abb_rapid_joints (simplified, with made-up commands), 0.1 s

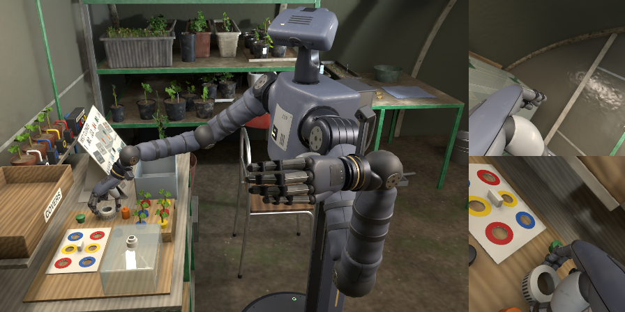R joints 42 28 -40 70 33 -58 19, 677 -241 39, 0 0 -100, 99 10 0, 50, tips 15 13 125, 24 78 125, 6 79 125, -10 40 64, -21 39 58. L joints 9 39 72 132 73 -79 61, 360 487 530, 86 -49 -13, -50 -79 -36, 96, tips 15 12 123, 21 -106 124, 4 -106 125, -13 -107 122, -28 -104 102. Torso joints 762. Base. Camera 564 1028 828, -25 -87 -43, -96 27 0
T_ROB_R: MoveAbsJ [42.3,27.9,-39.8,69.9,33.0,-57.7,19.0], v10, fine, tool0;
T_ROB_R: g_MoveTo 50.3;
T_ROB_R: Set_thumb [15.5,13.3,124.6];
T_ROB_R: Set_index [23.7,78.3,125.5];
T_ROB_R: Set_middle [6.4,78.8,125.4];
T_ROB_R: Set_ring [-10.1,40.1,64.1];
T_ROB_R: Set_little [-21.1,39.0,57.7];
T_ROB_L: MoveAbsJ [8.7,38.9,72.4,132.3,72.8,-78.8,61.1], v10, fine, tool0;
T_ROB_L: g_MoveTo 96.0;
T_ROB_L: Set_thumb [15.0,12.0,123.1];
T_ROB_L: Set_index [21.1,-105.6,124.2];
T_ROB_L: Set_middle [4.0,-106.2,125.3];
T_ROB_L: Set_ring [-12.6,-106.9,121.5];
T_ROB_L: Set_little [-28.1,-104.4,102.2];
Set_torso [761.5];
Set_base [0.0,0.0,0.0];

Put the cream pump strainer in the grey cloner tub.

T_ROB_R: g_MoveTo 34.7;
T_ROB_R: Set_thumb [16.4,34.8,120.7];
T_ROB_R: Set_index [22.7,66.2,123.4];
T_ROB_R: Set_middle [6.4,65.8,122.4];
T_ROB_R: Set_ring [-10.0,40.1,60.7];
T_ROB_R: Set_little [-20.1,38.9,55.4];
